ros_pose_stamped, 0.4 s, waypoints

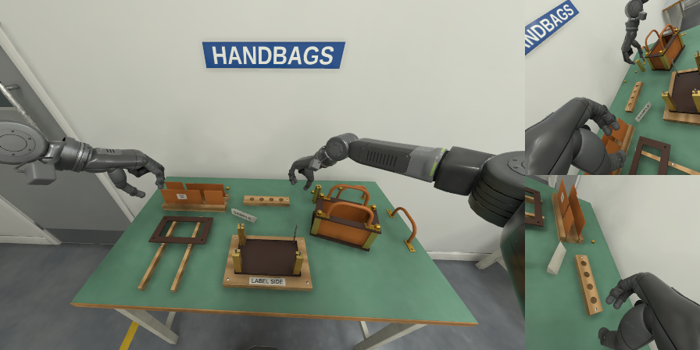R 605 -113 973, 0 1 -100, 70 72 0, 36, tips 15 21 124, 23 72 125, 6 73 125, -9 40 66, -21 39 60. L 422 313 1101, 12 -13 -98, -70 69 -17, 30, tips 15 -24 124, 24 -70 125, 6 -69 125, -10 -40 66, -21 -39 59. Base. Camera 96 5 1406, 79 4 -61, 4 -100 0
right_pose: {position: {x: 0.6055, y: -0.1134, z: 0.9733}, orientation: {x: -0.377, y: -0.926, z: -0.003, w: 0.003}}
right_gripper: {position: 0.0363}
right_thumb: {thumb_x: 0.0145, thumb_y: 0.0210, thumb_z: 0.1241}
right_index: {index_x: 0.0235, index_y: 0.0719, index_z: 0.1255}
right_middle: {middle_x: 0.0060, middle_y: 0.0726, middle_z: 0.1248}
right_ring: {ring_x: -0.0095, ring_y: 0.0401, ring_z: 0.0658}
right_little: {little_x: -0.0209, little_y: 0.0387, little_z: 0.0598}
left_pose: {position: {x: 0.4215, y: 0.3130, z: 1.1013}, orientation: {x: -0.382, y: 0.920, z: -0.081, w: 0.031}}
left_gripper: {position: 0.0302}
left_thumb: {thumb_x: 0.0151, thumb_y: -0.0242, thumb_z: 0.1242}
left_index: {index_x: 0.0240, index_y: -0.0696, index_z: 0.1253}
left_middle: {middle_x: 0.0058, middle_y: -0.0693, middle_z: 0.1249}
left_ring: {ring_x: -0.0097, ring_y: -0.0404, ring_z: 0.0660}
left_little: {little_x: -0.0209, little_y: -0.0393, little_z: 0.0594}
base: {forward: 0.0000, left: 0.0000, turn_left: 0.000}

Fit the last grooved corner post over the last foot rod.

right_pose: {position: {x: 0.6673, y: -0.1967, z: 0.9528}, orientation: {x: -0.603, y: -0.798, z: 0.002, w: 0.000}}
right_gripper: {position: 0.0362}
right_thumb: {thumb_x: 0.0147, thumb_y: 0.0209, thumb_z: 0.1241}
right_index: {index_x: 0.0235, index_y: 0.0715, index_z: 0.1254}
right_middle: {middle_x: 0.0060, middle_y: 0.0727, middle_z: 0.1248}
right_ring: {ring_x: -0.0096, ring_y: 0.0400, ring_z: 0.0653}
right_little: {little_x: -0.0207, little_y: 0.0386, little_z: 0.0597}
left_pose: {position: {x: 0.4218, y: 0.3130, z: 1.1011}, orientation: {x: -0.383, y: 0.920, z: -0.081, w: 0.031}}
left_gripper: {position: 0.0303}
left_thumb: {thumb_x: 0.0152, thumb_y: -0.0241, thumb_z: 0.1243}
left_middle: {middle_x: 0.0057, middle_y: -0.0691, middle_z: 0.1248}
left_ring: {ring_x: -0.0097, ring_y: -0.0403, ring_z: 0.0656}
left_little: {little_x: -0.0214, little_y: -0.0392, little_z: 0.0588}
base: {forward: -0.0001, left: 0.0001, turn_left: 0.000}
